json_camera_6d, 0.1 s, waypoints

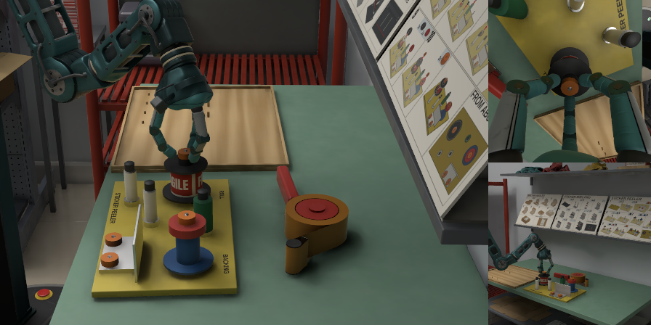R -106 -23 1354, -1 90 44, -60 -36 71, 33, tips 0 -25 153, 21 12 152, -21 12 152. Base. Camera 688, 1 -90 -44
{"arm": {"position": [-0.106, -0.023, 1.354], "rotation": [-0.798, 0.261, -0.543, -0.602, -0.358, 0.713], "gripper": 0.033, "thumb": [0.000, -0.025, 0.153], "index": [0.021, 0.012, 0.152], "middle": [-0.021, 0.012, 0.152]}, "base": [0.000, 0.000, 0.000]}

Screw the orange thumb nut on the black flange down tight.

{"arm": {"position": [-0.106, -0.023, 1.355], "rotation": [-0.809, 0.255, -0.530, -0.588, -0.362, 0.723], "gripper": 0.025, "thumb": [0.000, -0.021, 0.153], "index": [0.017, 0.010, 0.152], "middle": [-0.017, 0.010, 0.152]}, "base": [0.000, 0.000, 0.000]}
